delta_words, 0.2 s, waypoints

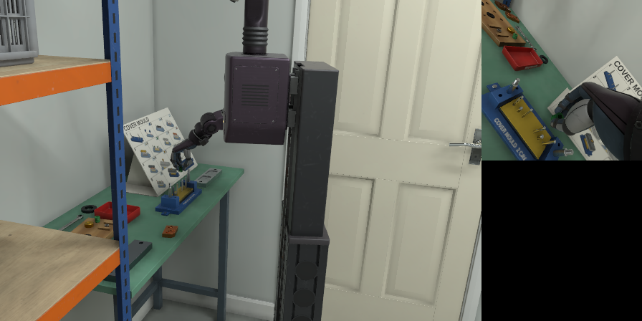R -205 531 1610, -6 100 6, -100 -6 5, 9, tips 13 27 105, 17 49 105, 4 49 105, -10 42 102, -24 45 92. Base. Camera 663, 1 30 96, 100 -4 0

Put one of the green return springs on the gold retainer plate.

R right 5 down 5 away 15 tipnear 2 cw 7 tipright 1 close 9t499506498i500497499m499497499r500500500l500500500 B499500500
